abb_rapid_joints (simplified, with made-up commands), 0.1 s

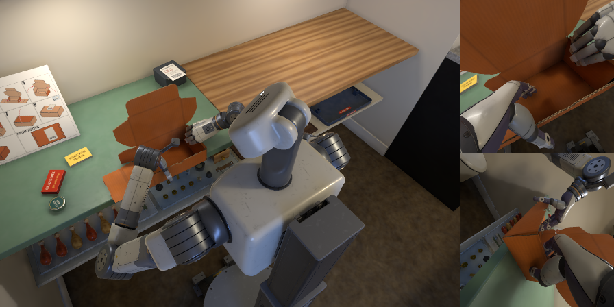R joints 31 32 -37 110 61 -58 -63, 547 -59 896, 59 15 -79, -11 99 11, 14, tips 16 34 123, 18 65 125, 4 62 124, -12 59 121, -28 60 109. L joints 29 32 -35 119 35 -89 51, 491 108 878, -15 -25 -96, -99 6 14, 96, tips 15 12 123, 21 -106 124, 4 -106 125, -13 -107 121, -28 -103 103. Torso joints 683. Base. Camera -243 343 1873, 51 -38 -77, -57 -82 3
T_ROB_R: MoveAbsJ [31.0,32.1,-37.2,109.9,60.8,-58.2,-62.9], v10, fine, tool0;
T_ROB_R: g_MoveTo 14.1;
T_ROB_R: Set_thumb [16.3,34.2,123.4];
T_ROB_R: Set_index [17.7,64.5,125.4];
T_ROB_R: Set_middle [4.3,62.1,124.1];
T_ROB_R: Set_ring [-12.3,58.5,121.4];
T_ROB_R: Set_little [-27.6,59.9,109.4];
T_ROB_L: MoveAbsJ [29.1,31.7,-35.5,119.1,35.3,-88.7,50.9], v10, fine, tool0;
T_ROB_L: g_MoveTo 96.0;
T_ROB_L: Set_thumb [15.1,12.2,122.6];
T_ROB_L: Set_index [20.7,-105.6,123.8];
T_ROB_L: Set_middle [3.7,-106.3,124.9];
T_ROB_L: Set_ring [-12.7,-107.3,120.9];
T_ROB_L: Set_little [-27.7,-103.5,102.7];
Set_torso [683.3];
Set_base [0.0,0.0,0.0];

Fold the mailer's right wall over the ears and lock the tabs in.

T_ROB_R: MoveAbsJ [35.9,28.6,-40.0,107.4,56.2,-67.1,-53.0], v200, fine, tool0;
T_ROB_R: g_MoveTo 20.1;
T_ROB_R: Set_thumb [16.3,31.2,122.3];
T_ROB_R: Set_index [16.7,69.5,125.4];
T_ROB_R: Set_middle [4.3,67.1,124.1];
T_ROB_R: Set_ring [-12.3,63.5,121.4];
T_ROB_R: Set_little [-27.6,64.9,109.4];
T_ROB_L: MoveAbsJ [29.1,31.2,-35.7,116.5,37.6,-89.3,50.3], v150, fine, tool0;
T_ROB_L: g_MoveTo 95.4;
T_ROB_L: Set_thumb [15.2,12.0,122.7];
T_ROB_L: Set_index [20.7,-105.7,123.8];
T_ROB_L: Set_middle [1.0,-102.1,127.2];
T_ROB_L: Set_ring [-12.7,-107.1,121.8];
T_ROB_L: Set_little [-27.7,-104.5,102.7];
Set_torso [682.3];
Set_base [-0.1,0.0,0.0];
